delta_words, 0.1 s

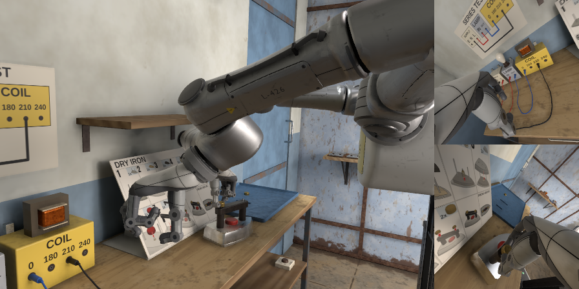R 20 332 1006, 1 100 0, 47 0 88, 8, tips 17 34 122, 18 68 123, 7 48 68, -11 47 60. L -110 239 537, -16 99 -5, 98 16 -12, 19, tips 16 -26 122, 17 -75 123, 6 -47 80, -11 -43 71. Base. Camera 448, 0 13 99, 100 -3 0

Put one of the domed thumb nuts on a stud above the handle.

R up 2 near 1 ccw 5 close 2t499500499i500499499m500500500r500500500 L right 0 open 1t499500500i499500500m500500500r500500500 B500500500
